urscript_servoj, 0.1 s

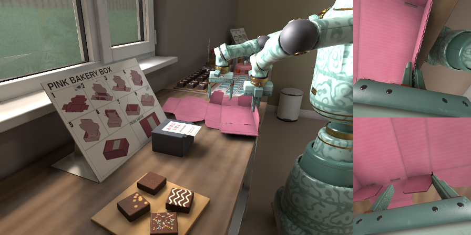R joints 74 10 -75 65 98 -107 -5, 555 -56 48, 0 0 -100, 100 2 0, 92. L joints 94 30 -113 112 99 -70 14, 398 85 47, -2 -15 -99, -100 -2 3, 3. Torso joints 319. Base. Camera 532 1109 425, 19 -90 -39, -98 -20 0
servoj([1.2835, 0.1685, -1.3157, 1.1267, 1.7106, -1.8744, -0.0805]) # right
rq_move(42) # right
servoj([1.6388, 0.5298, -1.9804, 1.9494, 1.7192, -1.2223, 0.2439]) # left
rq_move(249) # left
set_torso([0.319])
set_base([0.000, 0.000, 0.0000])

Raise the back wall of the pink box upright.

servoj([1.2950, 0.2062, -1.3250, 1.2236, 1.7562, -1.9184, -0.0042]) # right
rq_move(50) # right
servoj([1.6316, 0.5170, -1.9891, 1.9360, 1.7081, -1.2220, 0.2820]) # left
rq_move(254) # left
set_base([0.000, 0.000, -0.0001])
